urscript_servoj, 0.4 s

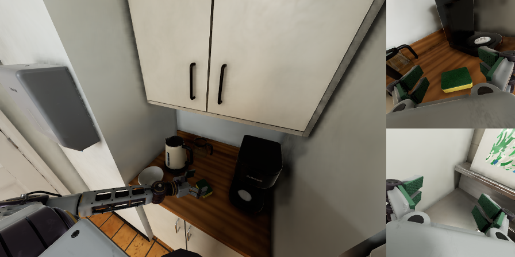R joints -1 43 54 113 -79 93 -25, 452 -520 464, 72 60 -35, 58 -80 -17, 112. L joints -12 64 -27 120 -48 -6 -84, 520 219 111, 80 -53 -29, -55 -83 0, 112. Torso joints 500. Camera 104 41 724, 76 40 -52, 46 -89 0
servoj([-0.0148, 0.7467, 0.9453, 1.9656, -1.3774, 1.6234, -0.4289]) # right
rq_move(0) # right
servoj([-0.2174, 1.1124, -0.4660, 2.0861, -0.8329, -0.1102, -1.4736]) # left
rq_move(0) # left
set_torso([0.500])

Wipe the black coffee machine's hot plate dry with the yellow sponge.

servoj([-0.1441, 1.0207, -0.5271, 1.9873, -0.8597, -0.0711, -1.5026]) # left
